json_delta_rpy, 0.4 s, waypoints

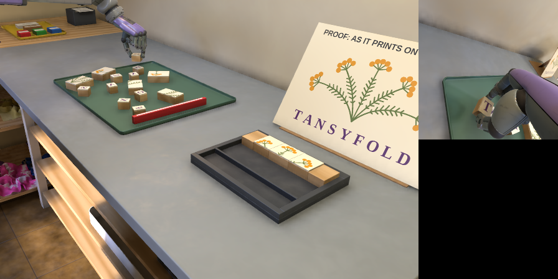R 743 372 63, 0 0 -100, 69 -73 0, 9, tips 15 26 122, 15 68 123, 7 32 73, -8 28 67, -17 30 58. Base. Camera 99 -868 443, 55 70 -46, 79 -61 2

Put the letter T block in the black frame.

{"arm": {"position": {"x": -18.9, "y": -90.1, "z": 18.1}, "rotation": {"roll": 0.1, "pitch": 0.2, "yaw": 4.9}, "grip": 0.00, "thumb": {"thumb_x": 0.9, "thumb_y": 10.6, "thumb_z": -2.8}, "index": {"index_x": 1.3, "index_y": -10.8, "index_z": -1.9}, "middle": {"middle_x": 0.2, "middle_y": 1.2, "middle_z": -3.4}, "ring": {"ring_x": 0.0, "ring_y": 1.2, "ring_z": -3.1}, "little": {"little_x": 0.4, "little_y": 0.1, "little_z": 0.2}}, "base": {"forward": -0.1, "left": -0.1, "turn_left": -0.1}}
